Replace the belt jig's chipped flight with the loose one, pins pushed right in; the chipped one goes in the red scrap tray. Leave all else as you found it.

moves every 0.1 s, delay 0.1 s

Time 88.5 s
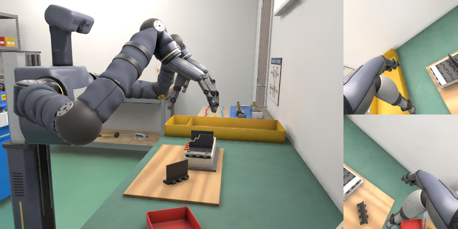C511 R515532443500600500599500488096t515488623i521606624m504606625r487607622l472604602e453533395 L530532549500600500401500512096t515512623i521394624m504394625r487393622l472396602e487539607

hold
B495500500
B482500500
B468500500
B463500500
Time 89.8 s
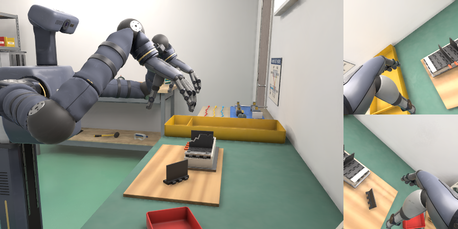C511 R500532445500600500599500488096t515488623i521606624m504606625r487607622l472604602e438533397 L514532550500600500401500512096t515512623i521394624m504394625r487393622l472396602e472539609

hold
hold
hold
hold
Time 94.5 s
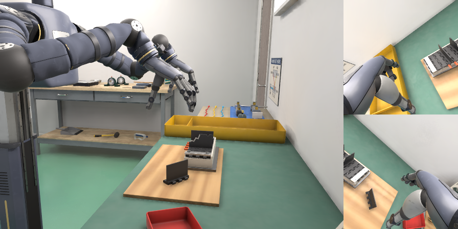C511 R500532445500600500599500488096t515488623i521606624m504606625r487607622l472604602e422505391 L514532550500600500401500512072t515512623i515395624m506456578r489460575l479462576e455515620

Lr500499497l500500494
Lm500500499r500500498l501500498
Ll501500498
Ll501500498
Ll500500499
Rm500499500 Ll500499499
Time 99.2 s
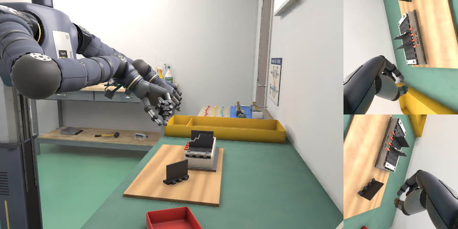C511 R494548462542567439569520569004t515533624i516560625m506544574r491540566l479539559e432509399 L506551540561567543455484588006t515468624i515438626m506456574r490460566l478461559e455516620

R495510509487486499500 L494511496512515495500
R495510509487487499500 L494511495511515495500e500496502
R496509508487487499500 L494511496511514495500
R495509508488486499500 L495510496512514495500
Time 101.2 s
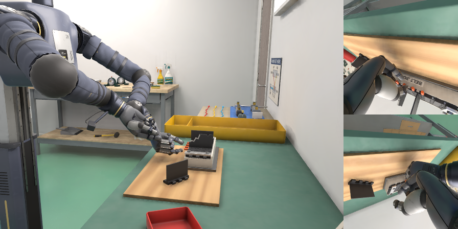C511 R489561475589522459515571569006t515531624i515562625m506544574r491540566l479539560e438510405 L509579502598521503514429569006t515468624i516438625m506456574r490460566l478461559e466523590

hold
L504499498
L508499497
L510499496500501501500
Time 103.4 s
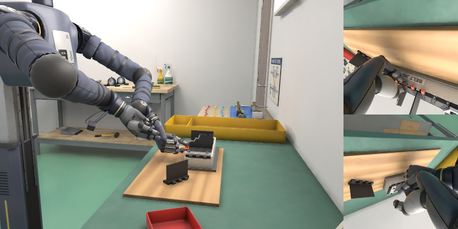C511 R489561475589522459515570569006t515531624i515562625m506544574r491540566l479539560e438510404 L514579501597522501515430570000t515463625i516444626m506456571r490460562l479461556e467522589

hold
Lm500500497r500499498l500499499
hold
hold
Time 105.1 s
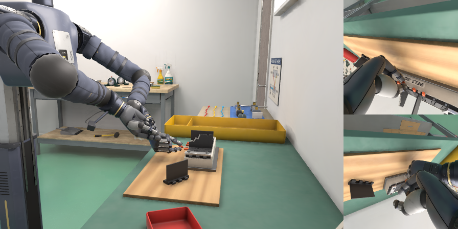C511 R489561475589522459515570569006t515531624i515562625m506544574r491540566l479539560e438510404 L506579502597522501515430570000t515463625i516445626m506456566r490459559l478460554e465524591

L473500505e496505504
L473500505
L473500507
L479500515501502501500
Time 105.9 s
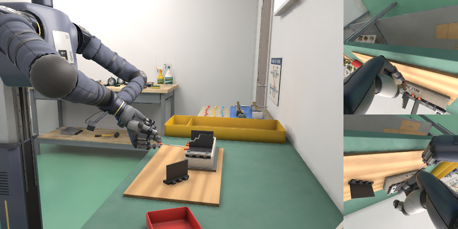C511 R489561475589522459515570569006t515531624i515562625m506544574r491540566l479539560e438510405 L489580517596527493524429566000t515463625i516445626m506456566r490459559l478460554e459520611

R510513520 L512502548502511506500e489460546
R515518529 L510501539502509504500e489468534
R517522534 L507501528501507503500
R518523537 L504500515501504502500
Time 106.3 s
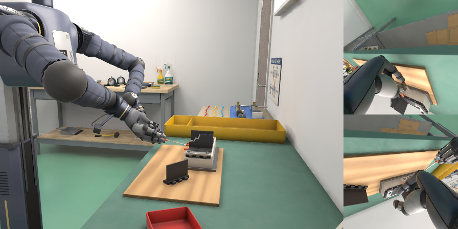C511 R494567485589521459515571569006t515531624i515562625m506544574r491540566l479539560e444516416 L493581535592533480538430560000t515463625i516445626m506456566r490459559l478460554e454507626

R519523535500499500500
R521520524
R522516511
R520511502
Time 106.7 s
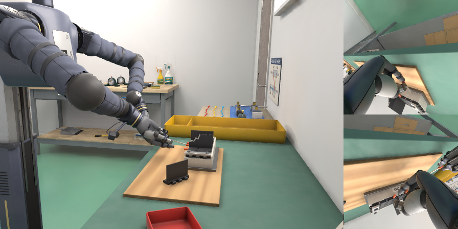C511 R503576497589521459515571569006t515531624i515562625m506544574r491540566l479539560e448521428 L494581537591535478541430559000t515463625i516445626m506456566r490459559l478460554e454505627

R517508497
R510504497
hold
hold
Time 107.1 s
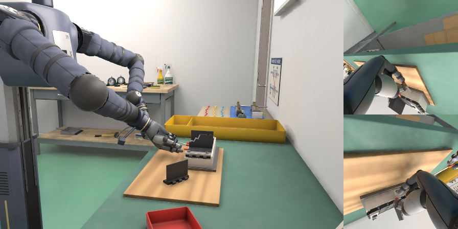C511 R508579497589521459515571569006t515531624i515562625m506544574r491540566l479539560e449521429 L494581537591535479540430559000t515463625i516445626m506456566r490459559l478460554e454505627

Lt502492498r500499499l500500499
R500500500 L500500500l501500501
Lt502493498i501506498l501500501
Lt501493498
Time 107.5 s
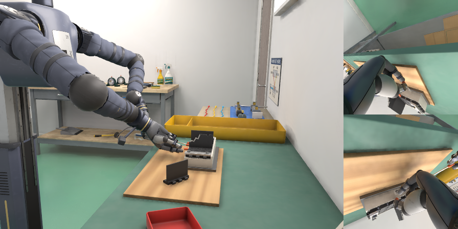C511 R509579497589521459515571569006t515531624i515562625m506544574r491540566l479539560e449521429 L494581537591535479540430559000t515463625i516445626m506456566r490458559l479460554e454505627

hold
hold
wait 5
R504500499
R507499499500500501500
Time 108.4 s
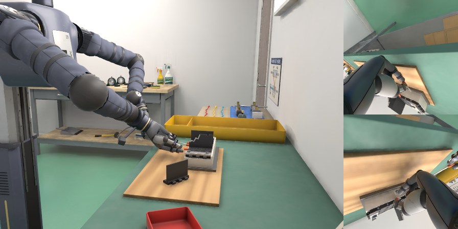C511 R509579497589521459515571569006t515531624i515562625m506544574r491540566l479539560e449521429 L494581537591535479540430559000t515463625i516444626m506456566r490458559l479460555e454505627

R509499499e505494502
R509499499
hold
hold
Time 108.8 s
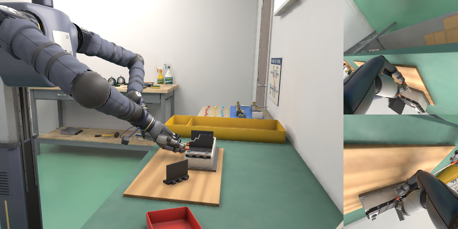C511 R512579496589522459514571569006t515531624i515562625m506544574r491540566l479539560e450519429 L494581537591535479540430559000t515463625i516444626m506456566r490458559l479460555e454505627

R500500500
hold
Rt500505500i501496500
Rt500506500i501495500
R500501499i501495500
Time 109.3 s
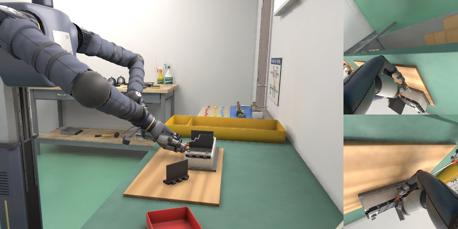C511 R512579496589522459514571569003t515533625i516560626m506543574r491540566l479539560e450519429 L494581537591535479540430559000t515463625i516444626m506456566r490458559l479460555e454505627

Rt500505500i500495500
Rt499500500i500495500
Rt500501500i500497500
Rt501506498i501495498m500500499r500500499l500500499
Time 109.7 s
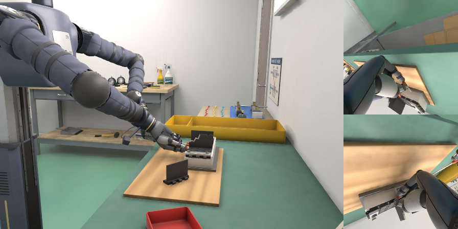C511 R512579496589522459514571569000t515535625i516556626m506543574r491540566l479539560e450520429 L494581537591535479540430559000t515463625i516444626m506456566r490458559l479460555e454505627

Rt501508497i501495497m500500497r500500497l501500497
Rt501510498i501494498
Rt501508498m500500497r500500497l501500497
Ri501493498m500500497r500500497l500500498
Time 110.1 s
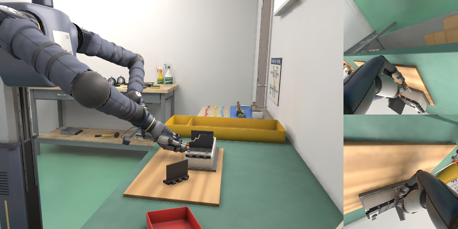C511 R512579496589522459514571569000t515537625i516556626m506544571r491540563l479539557e450520429 L494581537591535479540430559000t515463625i516444626m506456566r490458559l479460555e454505627

Rm500500497l500500498
Rm500500497r499501498l500501498
hold
hold
R491500502m500500499r500501498
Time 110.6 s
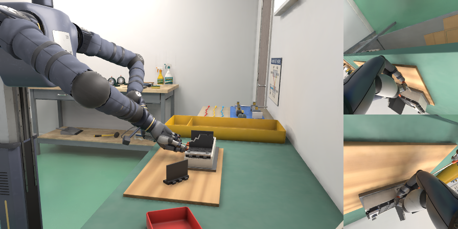C511 R512579496589522459514571569000t515537625i516555626m506544567r490541560l479540554e450520429 L494581537591535479540430559000t515463625i516444626m506456566r490458559l479460555e454505627

R482500504
R476500505
R476500505
R477500505
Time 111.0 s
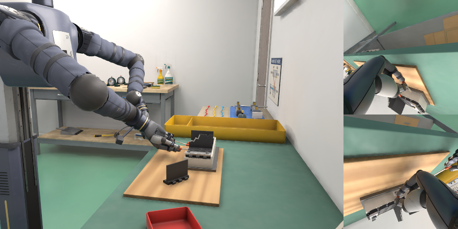C511 R504579498589522459514571569000t515537625i516555626m506544567r490541559l479540554e448522429 L494581537591535479540430559000t515463625i516444626m506456566r490458559l479460555e454505627

R478500504
R482502504499500498500
R486505503499501495500
R493505502499501494500e498507506
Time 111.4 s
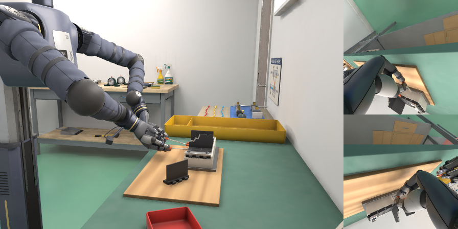C511 R496580499589519459517571569000t515537625i516555626m506544567r490541559l479540554e446526430 L494581537591535479540430559000t515463625i516444626m506456566r490458559l479460555e454505627

R497505500499500494500
R500503500
R500502500
hold
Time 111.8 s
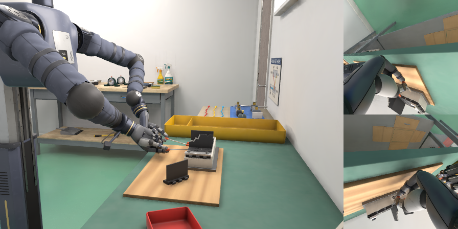C511 R495581500590514459520570568000t515537625i516555626m506544567r490541559l479540554e446527431 L494581537591535479540430559000t515463625i516444626m506456566r490458559l479460555e454505627

hold
R499499500
hold
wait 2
Rt500504499i500497499
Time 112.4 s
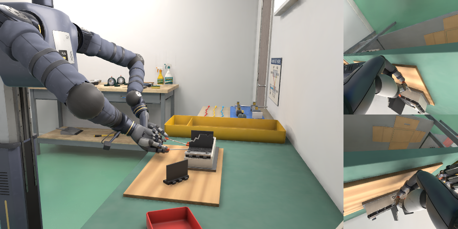C511 R495581500590514459520570568000t515537625i516556626m506544567r490541559l479540554e446527431 L494581537591535479540430559000t515463625i516444626m506456566r490458559l479460555e454505627

Rt500499500i500499500
Rt500498500i500501500
Rt500497500i500503500
Rt500497500i499504500
Rt500494500i499507500m500500502r500500502l500500501
Rt500496500m500500504r500498503l500499503
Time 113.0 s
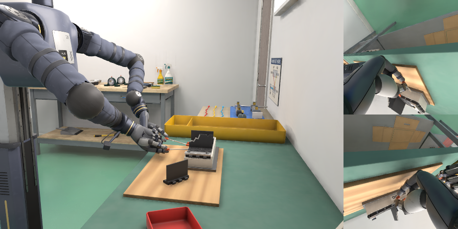C511 R495581500590514459520570568005t515532625i516560626m506544567r490541559l479540554e446527431 L494581537591535479540430559000t515463625i516444626m506456566r490458559l479460555e454505627

Rm500500505r500498503l500499504
Rm500499504r500498503l500499504
Rm500500502r500500502l500500502
Rm500500502r500500502l501500502
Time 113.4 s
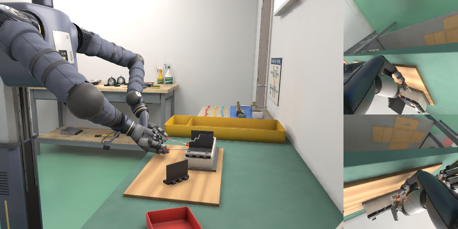C511 R495581500590514459520570568009t515530625i515564626m506543573r490539564l478539559e446527431 L494581537591535479540430559000t515463625i516444626m506456566r490458559l479460555e454505627

hold
R496500501r500500502
R489500502m500500501r500501501
R485498503501501501500r500501501
R486494503503502503500
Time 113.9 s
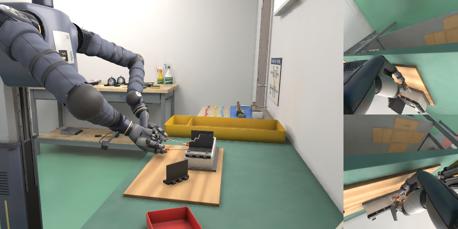C511 R492581500590515458520570568009t515530625i515564626m506543574r490540565l479539560e445528431 L494581537591535479540430559000t515463625i516444626m506456566r490458559l479460555e454505627

R492488502506503506500
R498481500509505509500
R502478500511506511500
R505478500512506512500
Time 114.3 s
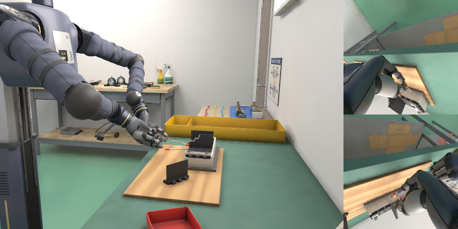C511 R489576501585528456517565574009t515530625i515564626m506543574r490540566l479539560e445527429 L494581537591535479540430559000t515463625i516444626m506456566r490458559l479460555e454505627

R509479499512506512500e505485490
R513481498512506512500
R517485498512506512500
R520487497512507512500
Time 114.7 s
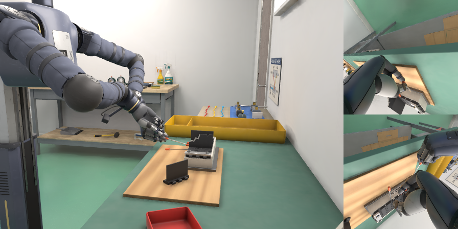C511 R494568500573552456513552584009t515530625i515564626m506543574r490540566l479539560e447520424 L494581537591535479540430559000t515463625i516444626m506456566r490458559l479460555e454505627

R522488497512507512500
R522488496513506512500
R522489496513506512500
R523489496512506512500
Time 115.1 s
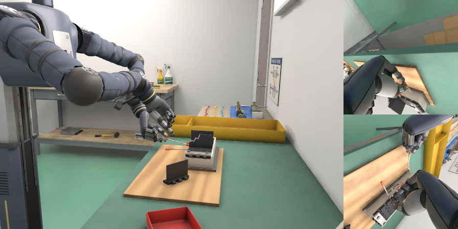C511 R502564499560570460513540591009t515530625i515564626m506543574r490540566l479539560e448517422 L494581537591535479540430559000t515463625i516444626m506456566r490458559l479460555e454505627

R523489497512506512500
R523489497513506512500
R523489496513506512500
R522489495512506512500
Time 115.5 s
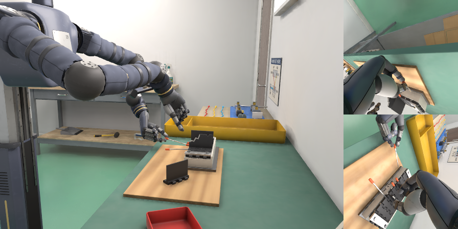C511 R512559498540587472517524596009t515530625i515564626m506543574r490540566l479539560e449513421 L494581537591535479540430559000t515463625i516444626m506456566r490458559l479460555e454505627

R522489496512506512500
R522489496512507512500
R523490496512507512500
R523490496512506512500
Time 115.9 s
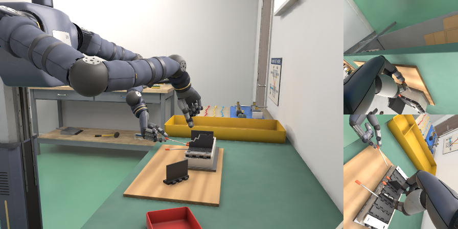C511 R520556497524596483522512597009t515530625i515564626m506543574r490540566l479539560e451511423 L494581537591535479540430559000t515463625i516444626m506456566r490458559l479460555e454505627

R521493496512506512500
R518496496512506511500
R513504497510505509500
R507513498507503506500
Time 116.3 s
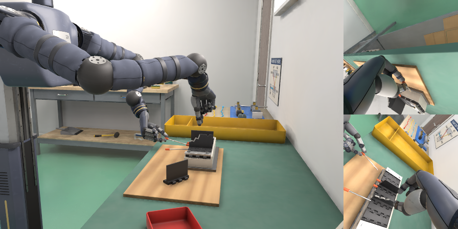C511 R528553496506600499530499596009t515530625i515564626m506543574r490540566l479539560e454511428 L494581537591535479540430559000t515463625i516444626m506456566r490458559l479460555e454505627

R503515498504502504500
hold
R500501500
hold
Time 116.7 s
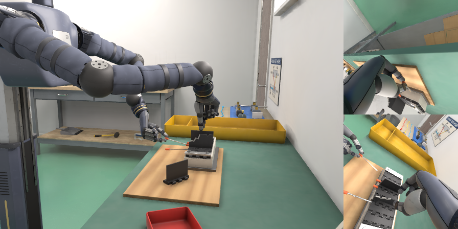C511 R529558495501600504532495595009t515530625i515564626m506543574r490540566l479539560e455513431 L494581537591535479540430559000t515463625i516444626m506456566r490458559l479460555e454505627

hold
R501509500
R501518500
R501520500e499505504
